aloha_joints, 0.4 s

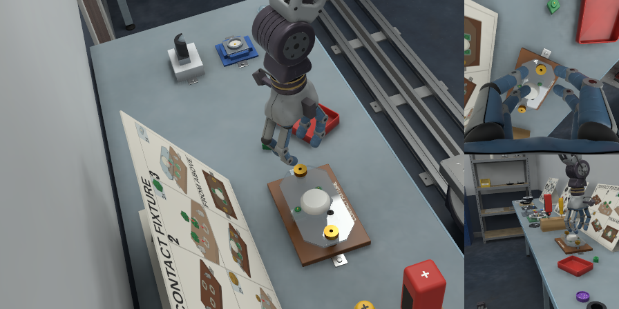R joints -12 58 93 0 30 167, 732 129 112, 0 0 -100, -90 -43 0, 40, tips 18 -28 147, 18 28 147, -18 28 147, -18 -28 147. Torso joints 595. Base. Camera 940 869 924, -8 -68 -72, -95 28 -16
[-0.215, 1.004, 1.621, 0.008, 0.519, 2.910, 0.32, 0.018, -0.028, 0.147, 0.018, 0.028, 0.147, -0.018, 0.028, 0.147, -0.018, -0.028, 0.147, 0.595, 0.000, 0.000, 0.000]

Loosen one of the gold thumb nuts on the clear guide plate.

[-0.220, 1.048, 1.603, 0.009, 0.493, 2.914, 0.16, 0.018, -0.018, 0.147, 0.018, 0.019, 0.147, -0.018, 0.019, 0.147, -0.018, -0.019, 0.147, 0.595, 0.000, 0.000, 0.000]
